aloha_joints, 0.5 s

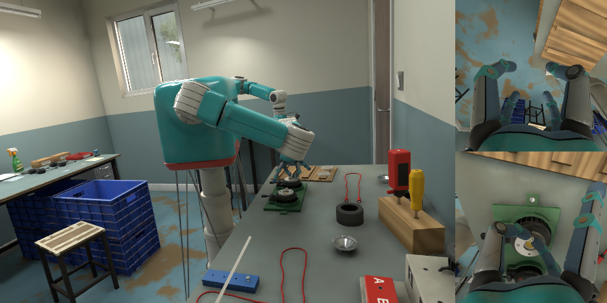R joints 63 7 -74 92 -120 90 -30, 321 60 54, 1 4 -100, 56 -83 -3, 7, tips 0 -10 111, 93 0 111, 0 10 111, -91 0 112. L joints 39 95 -52 130 -94 74 -2, 310 400 152, -1 0 -100, 65 -76 -1, 64, tips 0 39 123, 39 0 123, 0 -38 123, -39 0 123. Torso joints 514. Base. Camera 232 -1069 453, -14 96 -23, 98 11 -13
[0.678, 1.657, -0.904, 2.274, -1.634, 1.291, -0.032, 0.50, 0.000, 0.039, 0.123, 0.039, 0.000, 0.123, 0.000, -0.038, 0.123, -0.039, 0.000, 0.123, 1.099, 0.121, -1.299, 1.604, -2.089, 1.568, -0.530, 0.06, 0.000, -0.010, 0.111, 0.093, 0.000, 0.111, 0.000, 0.010, 0.111, -0.091, 0.000, 0.112, 0.514, 0.000, 0.000, 0.000]

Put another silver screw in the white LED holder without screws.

[0.678, 1.656, -0.904, 2.273, -1.633, 1.291, -0.032, 0.51, 0.000, 0.038, 0.123, 0.039, 0.000, 0.123, 0.000, -0.038, 0.123, -0.040, 0.000, 0.123, 1.096, 0.120, -1.307, 1.603, -2.099, 1.562, -0.527, 0.04, 0.000, -0.010, 0.110, 0.093, 0.000, 0.111, 0.000, 0.009, 0.111, -0.091, 0.000, 0.112, 0.514, 0.000, 0.000, -0.001]
